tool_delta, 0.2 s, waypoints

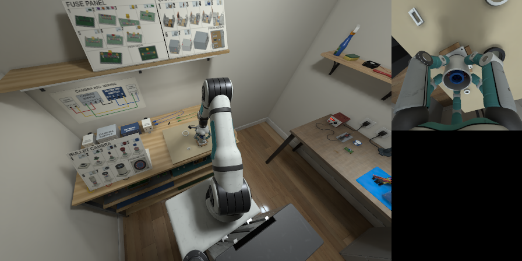R 53 871 638, 0 100 0, 86 0 51, 59, tips 0 -37 146, 36 -11 146, 22 30 147, -22 31 147, -36 -12 147. Base. Camera 952, 0 78 63, 100 0 0

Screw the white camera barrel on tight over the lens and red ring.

R500500500500500448501t500499500i500500500m500500500r500500500l500500500 B500500500
